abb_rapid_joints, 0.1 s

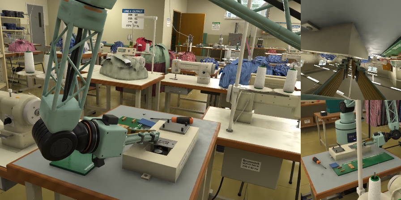R joints -7 59 105 -56 84 -13, 640 -205 72, -41 -88 -25, 91 -42 0, 8. Torso joints 153. Base. Camera 377 505 417, 35 -90 -28, -93 -38 5
MoveAbsJ [-7.0,59.1,104.9,-55.7,84.5,-13.4], vmax, fine, tool0;
g_MoveTo 7.9;
Set_torso [152.5];
Set_base [0.0,0.0,0.0];

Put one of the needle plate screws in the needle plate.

MoveAbsJ [-7.0,59.0,104.9,-55.7,84.5,-13.5], vmax, fine, tool0;
g_MoveTo 18.2;
